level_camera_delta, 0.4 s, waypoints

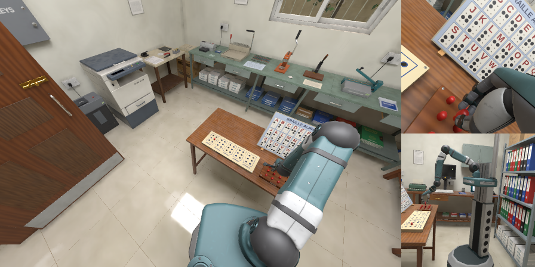R 500 867 393, 0 100 0, 64 0 77, 8, tips 15 35 124, 21 58 126, 4 58 125. Base. Camera 962, 0 78 63, 100 0 0

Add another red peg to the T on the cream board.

R373500588500465500492t503512496i499489496m500495498 B500500500
